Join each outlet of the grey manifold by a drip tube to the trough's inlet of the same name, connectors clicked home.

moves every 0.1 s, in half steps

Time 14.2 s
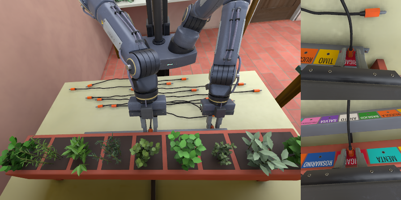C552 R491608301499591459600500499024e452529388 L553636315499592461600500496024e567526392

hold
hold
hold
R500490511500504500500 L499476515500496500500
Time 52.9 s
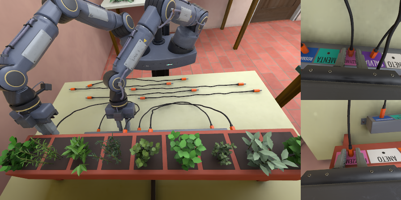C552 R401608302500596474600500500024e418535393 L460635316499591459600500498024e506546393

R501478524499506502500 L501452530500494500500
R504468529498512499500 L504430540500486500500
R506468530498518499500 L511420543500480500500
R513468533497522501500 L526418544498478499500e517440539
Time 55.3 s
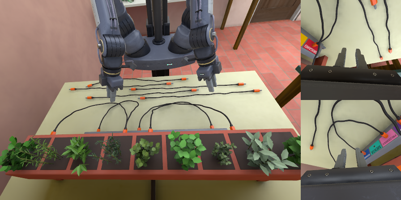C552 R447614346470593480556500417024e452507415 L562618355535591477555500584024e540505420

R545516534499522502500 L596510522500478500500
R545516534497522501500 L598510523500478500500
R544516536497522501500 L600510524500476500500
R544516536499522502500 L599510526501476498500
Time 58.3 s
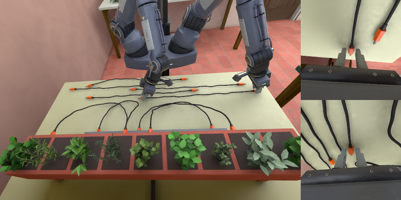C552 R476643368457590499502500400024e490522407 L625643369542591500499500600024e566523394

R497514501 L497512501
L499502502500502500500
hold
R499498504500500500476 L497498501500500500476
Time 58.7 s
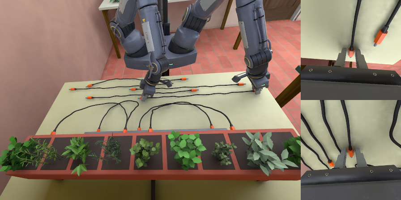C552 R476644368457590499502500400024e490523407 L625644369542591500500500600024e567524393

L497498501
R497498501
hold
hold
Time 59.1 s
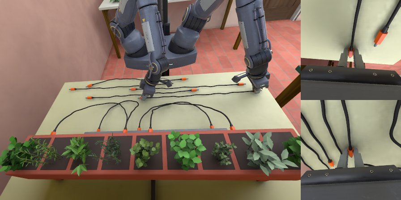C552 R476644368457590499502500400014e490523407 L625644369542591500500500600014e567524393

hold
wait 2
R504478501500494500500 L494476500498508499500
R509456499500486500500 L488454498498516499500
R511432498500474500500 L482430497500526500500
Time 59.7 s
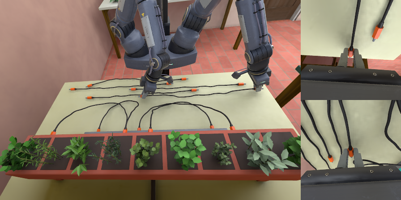C552 R478638368458590496509500400014e489520409 L623638368542591496508500600014e566520397

R514418497500468500500 L479416494501534498500
R519408495500464500500 L472408489500536500500
R521410489500464500500 L468408483500536500500
R526416482500466500500 L464410477500536500500
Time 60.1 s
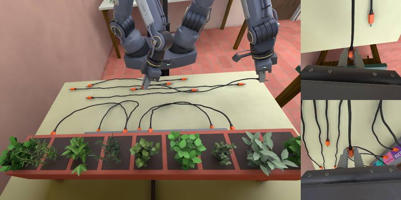C552 R482618366460591485536500407014e480509421 L617618365539591485536501593014e567507416

R531422475500466500500 L457414466500536500500
R533434470500464500500 L448426456500534500500
R536446462500464500500 L441436447501536498500
R539462455500464500500 L438450439501538498500
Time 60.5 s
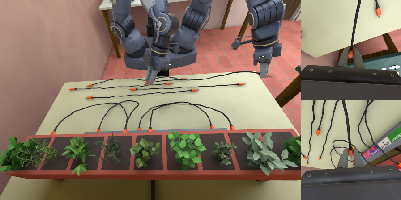C552 R489606359465591476557500418014e473506425 L607604356535591476557500582014e570503430

R542474452500464500500 L434460432500538500500
R544486448500464500500 L431470428499536502500
R542496448498466499500 L433478429500536500500
R541506445498464499500 L433484423500538500500
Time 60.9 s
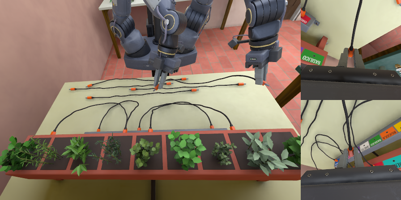C552 R500603346473590467579501438014e475508420 L591597338526591467580499560014e569503426

R538520442501464498500 L437490420500538500500
R529540441501464498500 L449504422497536501500
R523560440498464499500 L459518422497536501500
R513578449498464499500 L478532434500536500500
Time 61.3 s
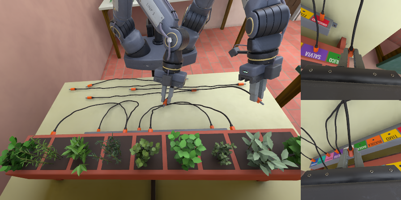C552 R506611335482591462591501459014e477515410 L582599323517591461592500539014e568508415

R503586458500464500500 L491538445500536500500
R498586465500464500500 L497536452497538501500
R497578469499464497500 L498530456498538499500
R498562478499468497500 L498520465498534499500
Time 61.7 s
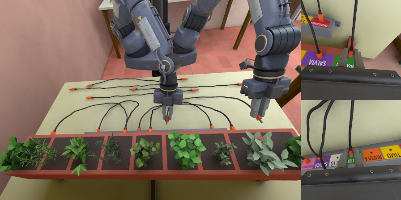C552 R507631325495591458599500488014e478524398 L581607310504591458600500509014e574516405

R496546488500472500500 L499512476500528500500
R498524495500482500500 L500504489500518500500
hold
L497498503
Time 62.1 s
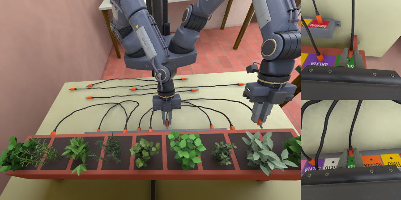C552 R507636324499591458600500499014e476527394 L581609308499591458600500498014e578519402

hold
hold
hold
R499498491 L497498490
R498498482 L496498481
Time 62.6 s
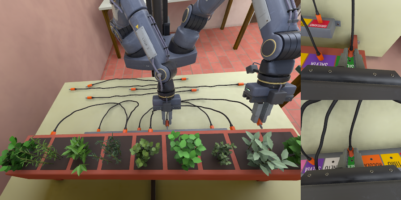C552 R507636323499591458600500499014e476527394 L581609307499591458600500498014e578520402

R498498478500498500500 L497498480
R497498480 L499496480500502500500
R498498482 L498498482
R499498485 L499498485
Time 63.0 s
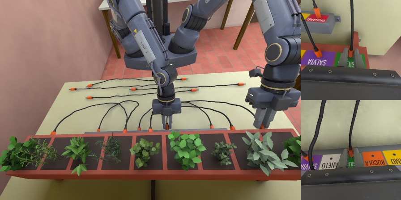C552 R506636318499591458600500500014e474530391 L581609302499591458600500497014e577523398

Re489510489 L497498490
hold
hold
hold
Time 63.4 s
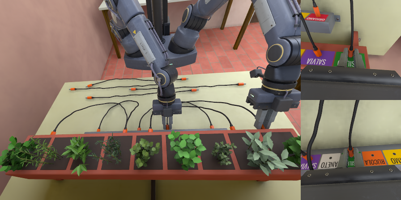C552 R507636318499591458600501500014e473531390 L581609302499591459600500498014e577524397

R497498480494500498500 L496496481494500500500
R495496468492500499500 L495494468491500501500
R495496462491500501500 L493494463489500500500
R494494455489502500500 L493492457487500499500
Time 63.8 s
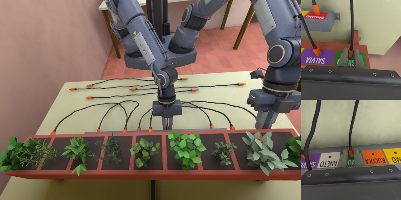C552 R506636316499591458600501500014e473532389 L581609300499591458600500498014e577525396

R494494455 L493492457
hold
hold
R498496489496500499500 L498496489496500500500
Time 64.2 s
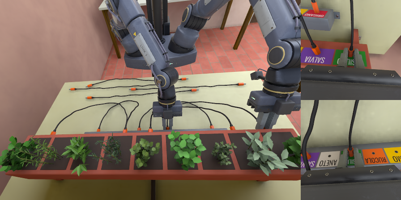C552 R506636315499591458600501499014e473533388 L581609299500591458600500498014e577526395

R501498509503500499500 L499498508502500501500
R499500513503500499500 L499500513
hold
R499500508
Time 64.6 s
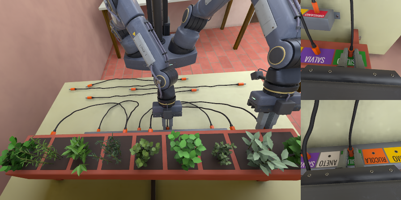C552 R506636315500591458600500500014e472532389 L581609299499591459600500498014e577524396

hold
R499500508502500501510 L497500507502500501510
R498500506 L498500506
R499500504 L497498503
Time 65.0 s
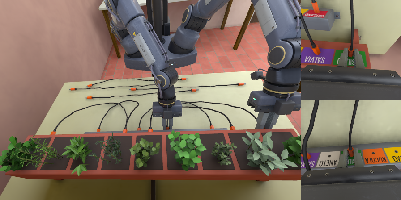C552 R506636315499591458600500499014e473532389 L581609299499591458600500498014e577524396

R499500504
R499500504
L499498502
hold
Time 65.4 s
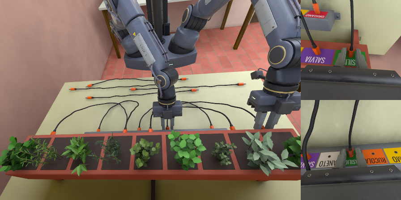C552 R507636315499591459600501500024e472532389 L581609300499591459600500498024e577525396

hold
hold
R498476516501504498500 L499490513500498500500
R499452530501508498500 L500480523500492500500
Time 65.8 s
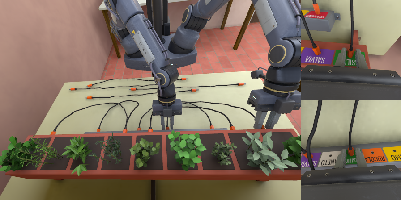C552 R506634317499591459600500498024e472530390 L581608300499591459600500499024e577524397

R497430540498516499500 L497470529498482499500
R491420546499526502500 L496466533500472500500
R476418551500530500500 L492468542500470500500
R459426555500532500500 L485474550500468500500
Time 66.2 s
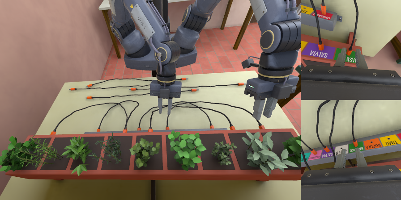C552 R504618326492591459598500481024e471519402 L580602307506591460599501517024e572517403

R438446555500530500500 L478486556501468498500
R423464556500530500500 L474500563501468498500
R410486551500530500500 L471510564500468500500
R407502546500530500500 L472518562500468500500
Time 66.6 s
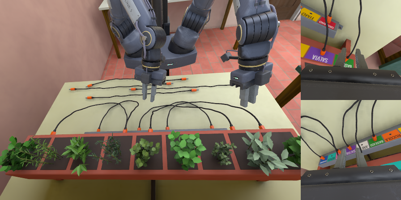C552 R486610339483591462590499457024e465509413 L574602322517591463590500543024e564510411

R404512544501532503500 L470524561500468500500
R402514543501532503500 L469524563500468500500
R402514542500530500500e468488516 L469524563500468500500
R402516542500530500500e467490513 L470524561500468500500
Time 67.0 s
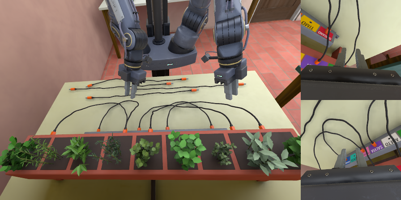C552 R465613348474591468578500437024e458506418 L568608335526591468578500563024e555506416

R402516542500530500500 L468524561500468500500
R402516543499532502500 L470524561501468498500
R404516542499532502500 L470524561501468498500
R404516542500530500500 L470526561500468500500
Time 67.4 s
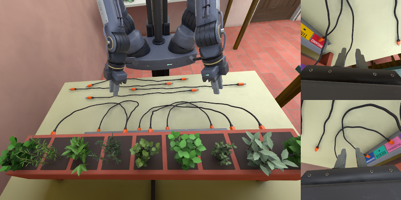C552 R443617356467591475561500421024e453504421 L561613348534591475560500580024e543505419

R405514540500530500500 L470526561500468500500
R404514542499530502500 L469524563500468500500
R407516541499530502500 L472524562500468500500
R404518542500530500500 L472528560500468500500
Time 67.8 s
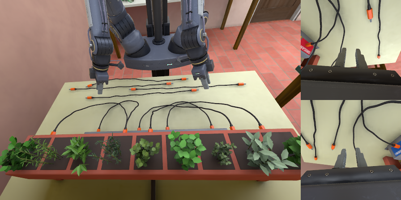C552 R422621365462591483541500409024e448504422 L554619361539591483539500592024e532506422

R407522541500530500500 L471532559500468500500
R409528540500530500500 L471538559500468500500e458514499
R420538535501530503500 L475546555500468500500
R435544529501532503500 L478550545500468500500
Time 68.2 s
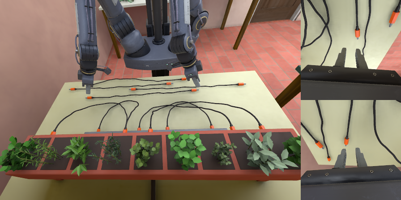C552 R403628373458591492519500402024e444507416 L548628373542590493515500599024e522510422

R456542519500532500500 L485546533502468501500
R473538513500528500500 L491540522501470503500
R492522505499516502500 L496524511499482502500
hold
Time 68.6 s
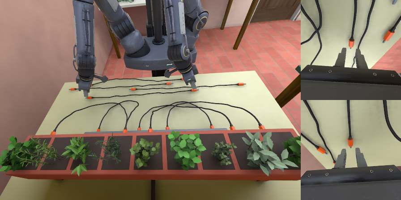C552 R398635375458591499503500400024e445513406 L546635377543590501498500600024e515516417

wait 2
R501498503
hold
L504500501
hold
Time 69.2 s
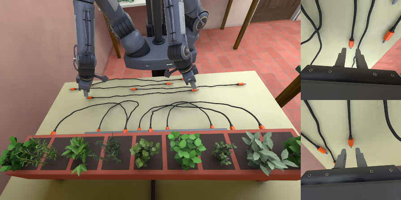C552 R398635375457590499502500400024e445513406 L546635377542591501498500600024e515515417

hold
hold
R502510501500502500500 L504510501
R502522501500504500500 L504522501
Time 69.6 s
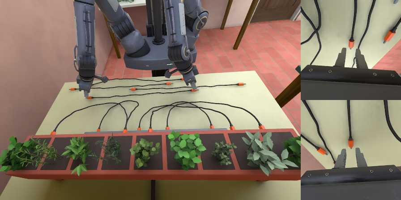C552 R398637375457590500501500400024e445514405 L547637377542591501498500600024e515516416

R502528501500506500500 L502528501
R504528501498506499500 L501528503
R504526501 L501526503
R501520503 L501522503
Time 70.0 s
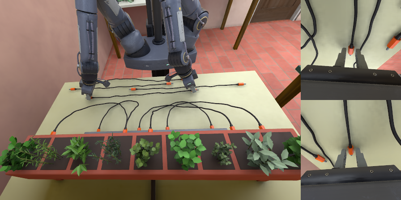C552 R399643375458591500498500400024e447518399 L547643377542591501498500600024e512520412

R501510503 L501512503
R501502503
hold
R501498503500500500476 L502500501500500500476
hold
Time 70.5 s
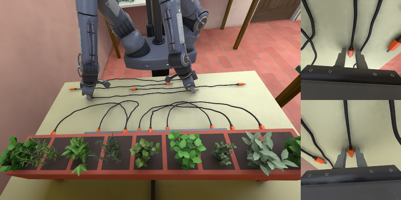C552 R398644375458591500498500400024e448520397 L547644377542591501498500600024e511522411

hold
hold
hold
hold
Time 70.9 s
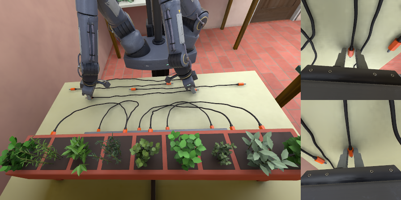C552 R398644375458591500498500400014e447520397 L547644377542591501498500600024e511522411

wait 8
R502498501
hold
hold
hold
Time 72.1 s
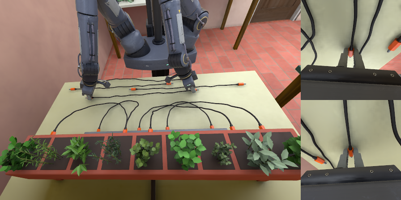C552 R399644375458591500498500400014e447520397 L547644377542591501498500600014e511522411

R508478501500492500500 L496478499500508500500
R513454499500484500500e488462547 L491454496500516500500
R518432498500476500500 L487432495500526500500
R521416495500468500500 L486418492500532500500
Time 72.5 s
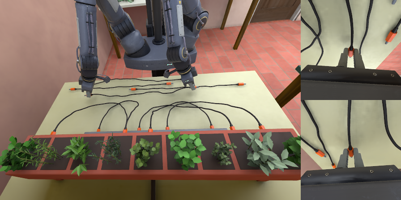C552 R401635374458591496510500400014e445512407 L545636376542591496510500599014e515515418

R527408491500464500500 L482410486500536500500
R531408486500464500500 L477406481500536500500
R538414478500464500500 L471410470500536500500
R546420470500464500500 L466414459500538500500
